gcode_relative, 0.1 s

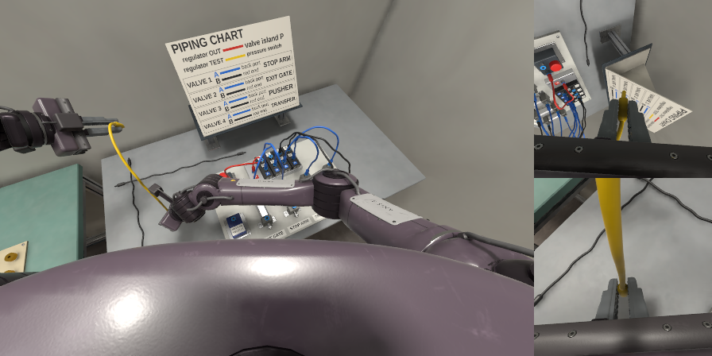R 313 326 938, 15 61 -78, 93 -35 -9, 11. L 466 398 1192, 65 -44 -62, 76 32 56, 11. Base. Head 0 62. Camera 118 5 1565, 47 0 -88, 0 -100 0

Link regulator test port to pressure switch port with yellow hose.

T1 G91 G1 X-0.4 Y-9.7 Z3.2 A-0.1 B-0.5 C-1.0 S0.4
T2 G91 G1 X-1.5 Y-8.2 Z-8.0 A-0.1 B1.5 C-1.5 S0.5
